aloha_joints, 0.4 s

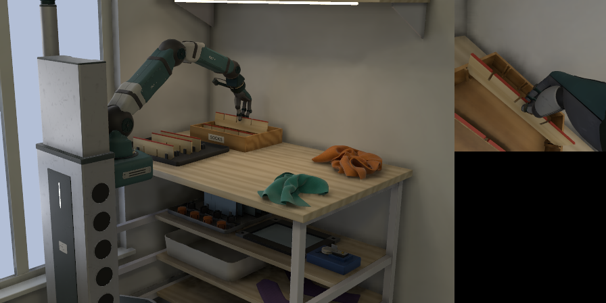R joints -6 46 64 37 5, 768 97 98, -8 4 -100, 100 5 -8, 0, tips 15 41 124, 21 55 126, 4 55 125. Torso joints 488. Base. Camera -1056 -1579 587, 70 67 -25, 70 -72 1
[-0.111, 0.802, 1.121, 0.647, 0.079, 0.00, 0.015, 0.041, 0.124, 0.021, 0.055, 0.126, 0.004, 0.055, 0.125, 0.488, 0.000, 0.000, 0.000]

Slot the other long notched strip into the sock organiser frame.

[-0.112, 0.788, 1.153, 0.628, 0.081, 0.00, 0.017, 0.053, 0.121, 0.021, 0.046, 0.122, 0.005, 0.050, 0.123, 0.488, 0.000, 0.000, 0.000]
